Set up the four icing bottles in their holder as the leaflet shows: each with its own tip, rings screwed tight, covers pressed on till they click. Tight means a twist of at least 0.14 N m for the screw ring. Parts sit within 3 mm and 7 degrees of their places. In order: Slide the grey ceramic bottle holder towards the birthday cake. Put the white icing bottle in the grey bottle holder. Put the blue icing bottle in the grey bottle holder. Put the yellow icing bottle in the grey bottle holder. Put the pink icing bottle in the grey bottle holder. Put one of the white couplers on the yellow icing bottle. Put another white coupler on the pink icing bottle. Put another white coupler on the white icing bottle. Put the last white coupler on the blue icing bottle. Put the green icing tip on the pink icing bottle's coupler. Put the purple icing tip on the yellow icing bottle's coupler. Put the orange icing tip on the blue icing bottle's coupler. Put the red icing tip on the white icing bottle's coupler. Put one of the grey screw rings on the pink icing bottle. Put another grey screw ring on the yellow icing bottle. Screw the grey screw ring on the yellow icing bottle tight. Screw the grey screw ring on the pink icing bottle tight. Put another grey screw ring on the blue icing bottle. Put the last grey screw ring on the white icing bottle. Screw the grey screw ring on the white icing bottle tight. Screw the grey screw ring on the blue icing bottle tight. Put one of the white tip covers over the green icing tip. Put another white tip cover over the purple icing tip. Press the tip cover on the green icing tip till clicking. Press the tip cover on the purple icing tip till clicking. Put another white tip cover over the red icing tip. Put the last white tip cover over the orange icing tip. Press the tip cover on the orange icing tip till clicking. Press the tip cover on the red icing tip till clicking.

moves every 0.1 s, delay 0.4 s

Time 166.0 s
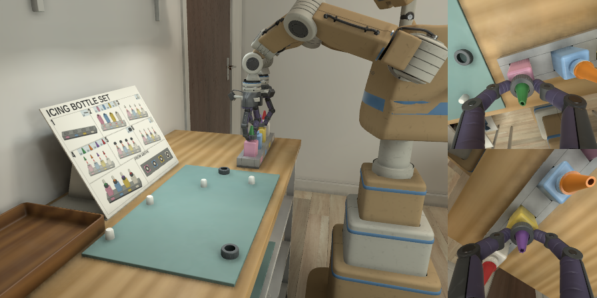C518 R534580579501600500408501462029t500476646i500522646e584498598 L523581537500600500550500587030t500523646i500477646e555490494

R503486500t500496500i500505500 L502485499t500505500i500496500
R503476501500498500500t500490500i500510500e505482496 L502474498500498500500t500511500i500490500
R504470509500488500500t500492500 L502470493500485500500t500509500i500492500
R505469518500476500500 L502471488500471500500t500505500
R505479525500467500500t500499500 L501480484500462500500
R505489529501461500500 L501489482500458500500
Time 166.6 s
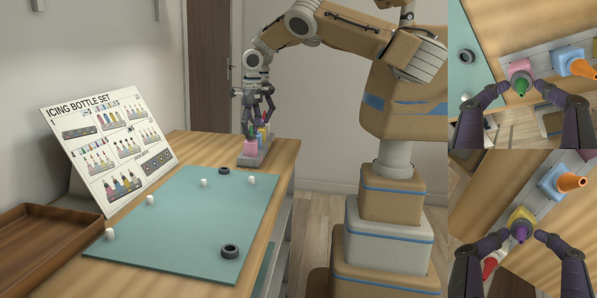C518 R534575579500600500408500461040t500471646i500528646e586494598 L523575537500600500549500587041t500529646i500472647e556486493

R505494531501458500500 L501493481500456500500
R505494531500457500500e505494517 L502494481500455499500
R505494531500457500500e504498517 L502494481500456499500e497497486
R505493531500457500500e503501516 L502494481499456500500e499494487
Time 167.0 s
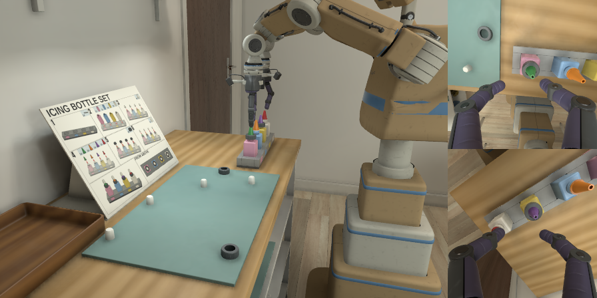C518 R536566591500600501442500418051t500466646i500533646e589484604 L523566530500600501490499600051t500534646i500466647e555482486

R505493531501458500500e502501514 L502493481499455500500e500494487
R505495530501457500500e503501512 L501494481500455500500e499496486
R505495530500457500500e503500511 L501494482500456499500e500496487
R505494529500459500500e503501510 L502494482500457499500e499498488
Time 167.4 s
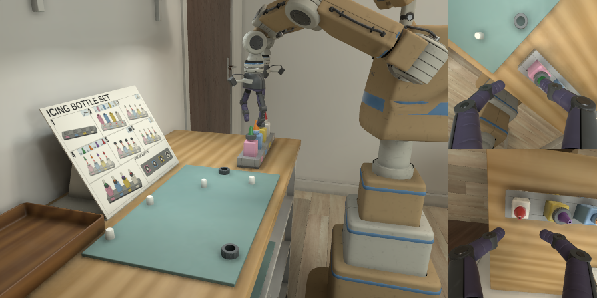C518 R537564603500600500495500400051t500466646i500533646e592481613 L523564523500600501437499578051t500534646i500466647e553481477

R504494525501465500500e502501507 L502494485500463500500e501496490
R504495519501473500500e500502503 L502496488500472500500e501497494
R503497510500485500500 L502497493500485500500
R502499503500495500500 L501498497500495500500
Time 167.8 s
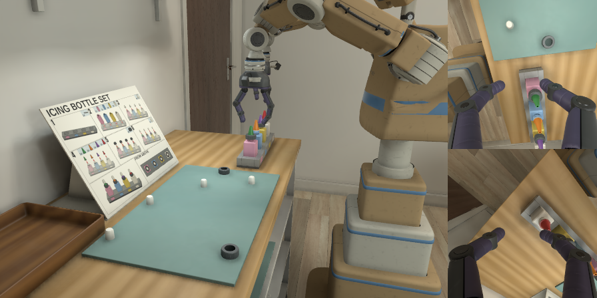C518 R538562618499600500561500420051t500466646i500533646e595481620 L523562514500600501401500514051t500534646i500466647e553479469

L501499500
hold
hold
hold
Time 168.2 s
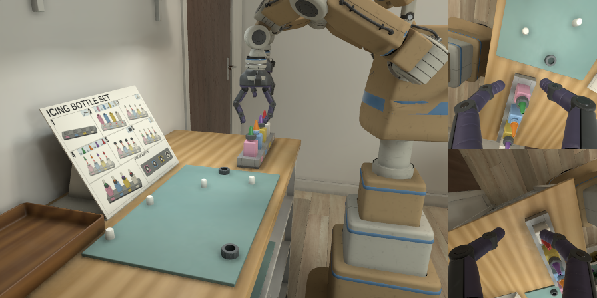C518 R539561622500600500575500434051t500466646i500533646e596480622 L523561512499600501400499495051t500534646i500466647e553478466

R502499498
hold
hold
hold
B500502501
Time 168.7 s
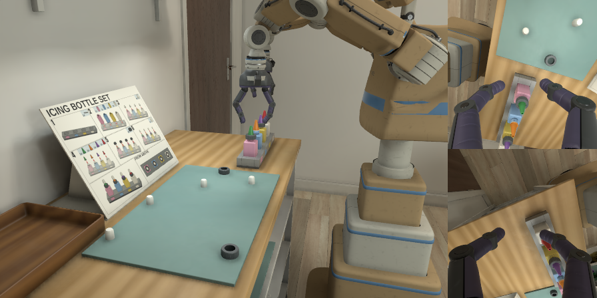C518 R539561622500600500575500433051t500466646i500533646e596480622 L523561512500600501400500495051t500534646i500466647e553478466

B501509503
B501520505
R500498496 B502530507
B502539510
B503547513
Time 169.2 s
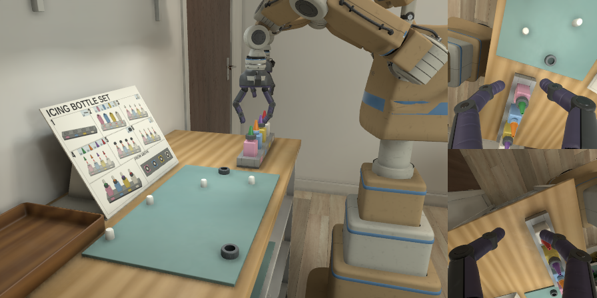C518 R539561621499600500575500434051t500466646i500533646e595480620 L523561511499600500400500495051t500534646i500466647e553478465

B503554515
B503560516
B503563517
B504566518
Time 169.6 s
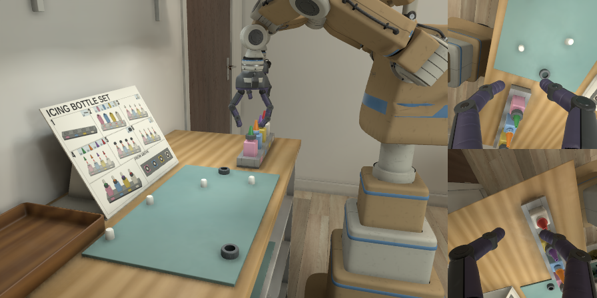C518 R530561600500600500577500436051t500466646i500533646e586480603 L518561490499600501400500492051t500534646i500466647e549478446

B504568518
B503567518
B503564517
B503559516
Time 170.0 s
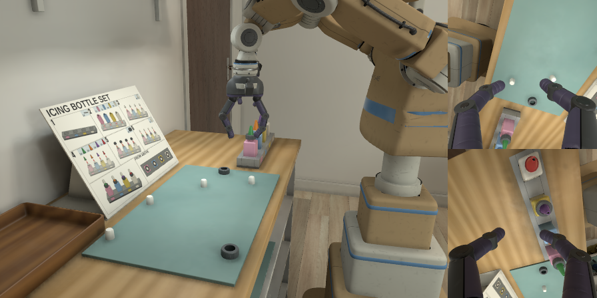C518 R519561573500600500580500439051t500466646i500533646e574480574 L512561463499600500401500487051t500534646i500466647e545478416

B503553514
B503546512
B502538510
B501527508
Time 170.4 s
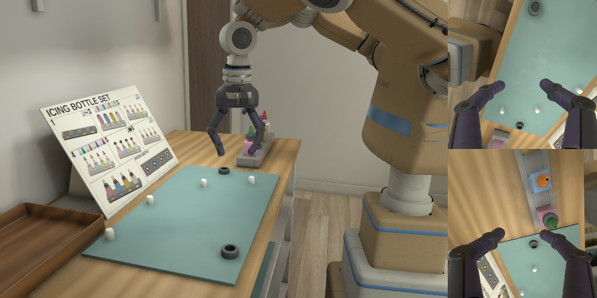C518 R506561535500600500583501444051t500466646i500533646e563480544 L506561424499600501402500482051t500534646i500466647e542478384

B501517505
B501507502
hold
hold
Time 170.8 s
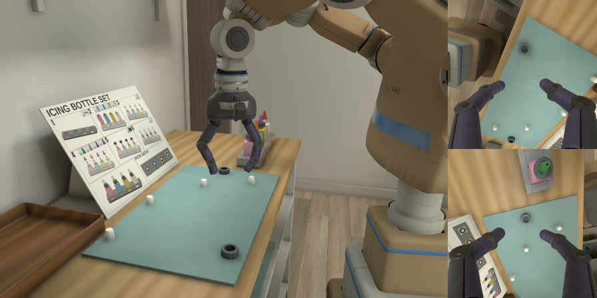C518 R501561517500600500585500447051t500466646i500533646e557480526 L504561406500600501402500479051t500534646i500466647e541478366

hold
hold
R502512499 L502512499
R502527499e491521505 L502526499
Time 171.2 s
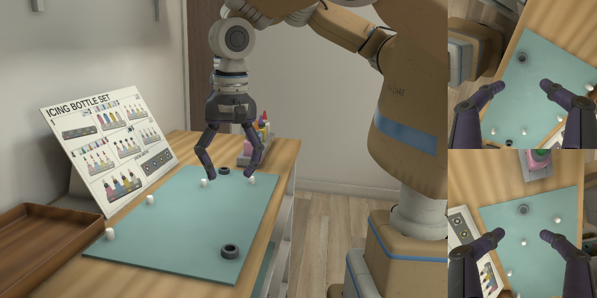C518 R500561514500600500585500447051t500466646i500533646e556480524 L503561403499600500402500478051t500534646i500466647e541478363

R502539499 L501538499
R502545498 L501545498
R502549497e488536504 L502549497500500500500
R502547498 L503548497
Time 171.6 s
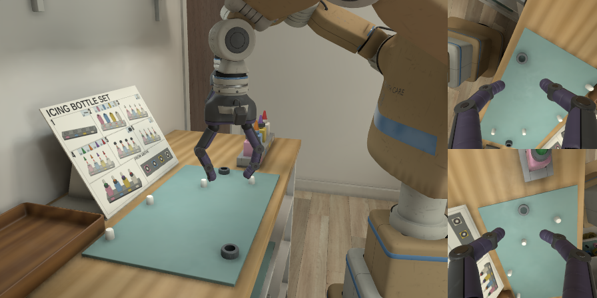C518 R500565513500600500585500447051t500466646i500534646e555484525 L504565403499600500402500478051t500534646i500466647e539481363

R502541499 L503541498
R502530499e495526497 L502530499
R503516499e497519498 L502516500
hold
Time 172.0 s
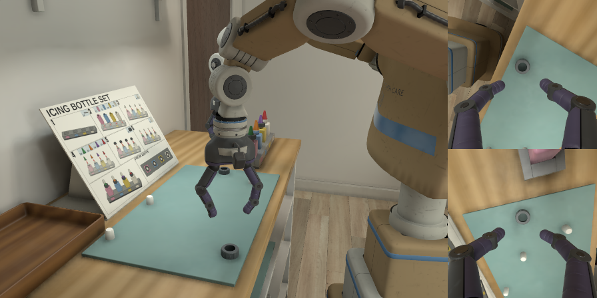C518 R500588512500600500585500447051t500466646i500534646e550498528 L504588402500600500402500478051t500534646i500466647e534494363

R502499500500500500500
hold
hold
hold
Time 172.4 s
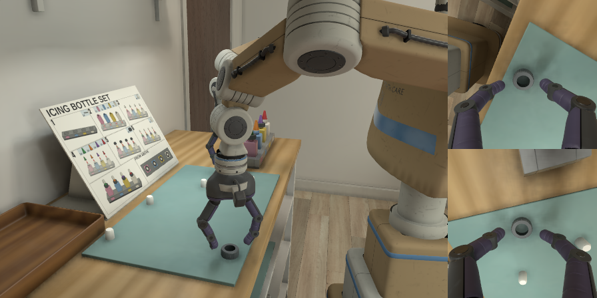C518 R500597512500600500585500447051t500466646i500534646e549505529 L504597402500600500402500478051t500534646i500466647e532499363

hold
R502498500 L501498499
R501498500 L500498498
hold
hold
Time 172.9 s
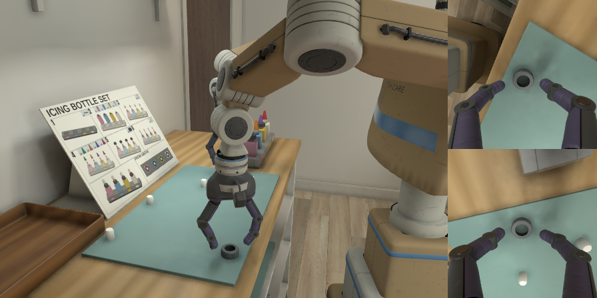C518 R500597512500600500585500447051t500466646i500534646e549505528 L504597402500600500402500478051t500534646i500466647e532499363

R502498500
hold
R502502500t500505500i500496500 L502502501t500495500i500505500
R502508500 L501509502499499500500
R502511500t500505500i500496500 L501511502t500495500i500505500
R502509500t500505500i500496500 L501508501t500495500i500505500
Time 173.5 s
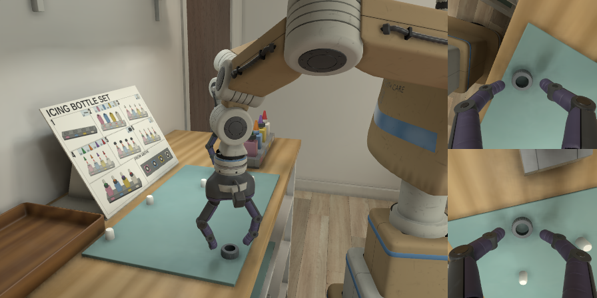C518 R500597512500600500585500447051t500466646i500533646e549505528 L503597401500600500402500478051t500534646i500466647e532499363

R502504500t500505500i500496500 L502504500t500495500i500505500
Rt500505500i500496500 Lt500496500i500505500
Rt500505500i500496500 Lt500496500i500505500
Rt500505500i500496500 Lt500496500i500505500
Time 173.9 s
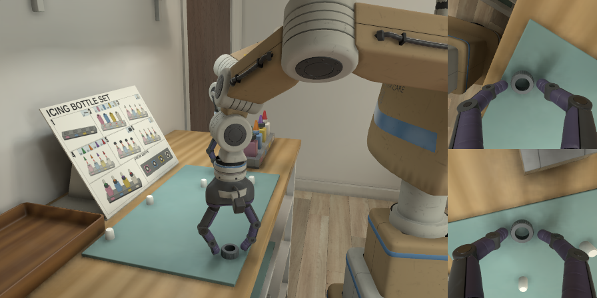C518 R500601512500600500585500447039t500473646i500529646e549508527 L503601402500600499403500477038t500527646i500473647e532502365

Rt500501500i500499500 Lt500499500i500502500
Rt500503499i500494499 Lt500496499i500508498
Rt500506497i500489497 Lt500493497i500512496
Rt500507498
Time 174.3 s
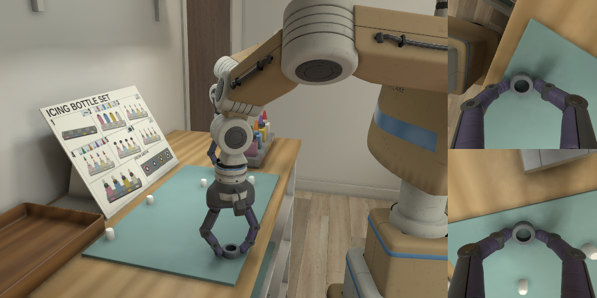C518 R500601512500600500585500447032t500478646i500526646e548508527 L504601402500600500403500477032t500523646i500475647e532502365

Rt500508498i500488497 L501499500t500492498i500512497
R502491499i500489497 L501492500500499500500
R503477498500498501500 L501479501500498500500
R504469492500485500500 L501469505500487500500
R504467483500467500500 L500467513500469500500
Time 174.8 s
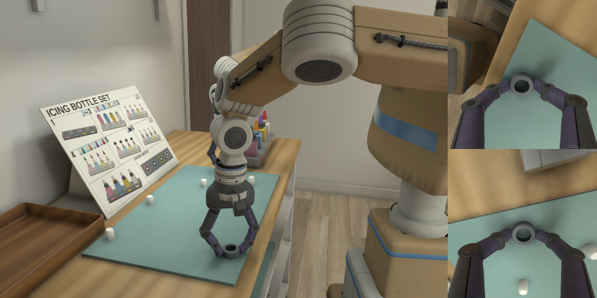C518 R500601512500600500585500447030t500478646i500525646e548508527 L503601402500600500403500477030t500523645i500477646e532502365

R505471476500455500500 L499471517500457500500
R506474475500450500500 L498474519500453500500e500495519
R505476474500449499500 L499476520500452499500e502490522
R505477475500450499500e501485478 L500477520500453499500e504487523
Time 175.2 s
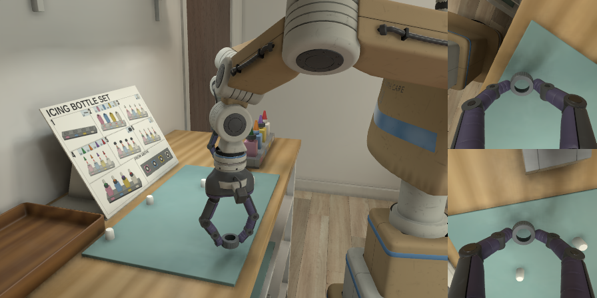C518 R501590508499600500595501470030t500478646i500525646e550500527 L503591405500600500411500455029t500523646i500477646e533497365

R505477474500449500500e502487480 L499477520500452500500e504487523
R506477474500449500500e503488480 L499477519500451500500e505488523
R506477474500449500500 L499477519500451500500e506489524
R505478474500449500500 L499477519500452500500e507489525
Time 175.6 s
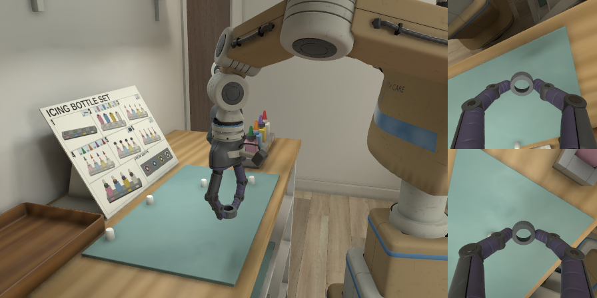C518 R502580497500600500590500544030t500478646i500525646e551490519 L502580413501600500462500408029t500523646i500477646e534492373

R505478474500450500500e505488476 L499477520500452500500e509489526
R505478474500450500500e506491477 L499478519500453501500e509492527
R505479476500453500500e506493478 L499479518500456501500e509495526
R504483482500463500500e505495482 L500483514500465500500e508497522
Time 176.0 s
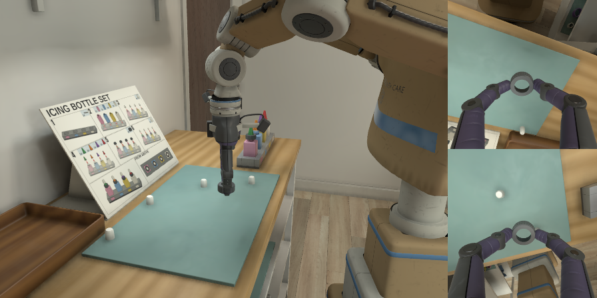C518 R504571487499600500543500590030t500478646i500525646e553483511 L501572421501600500525500403029t500523646i500477646e537487382

R503488487500475500500 L500488510500476500500e507498517
R502494495500490500500 L501495504500490500500
hold
R502499500
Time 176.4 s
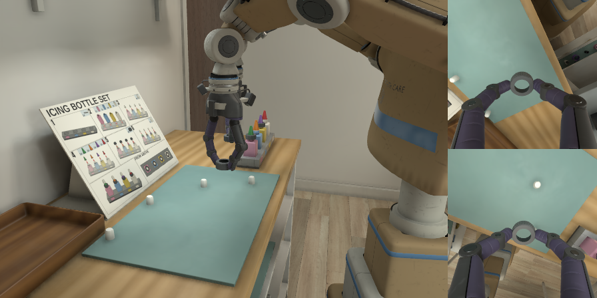C518 R505562475499600500467500594030t500478646i500525646e556478502 L500562430500600500583500445029t500523646i500477646e541483392

hold
hold
hold
L502499499
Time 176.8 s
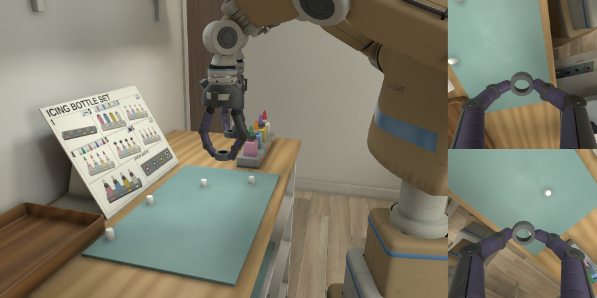C518 R505561474499600500459499591030t500478646i500525646e557477501 L500561431500600500588500452029t500523646i500477646e542483394

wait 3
B500496499
B499488498
L503499501 B498478496
B498469494
R502499504499500500500 B497462492
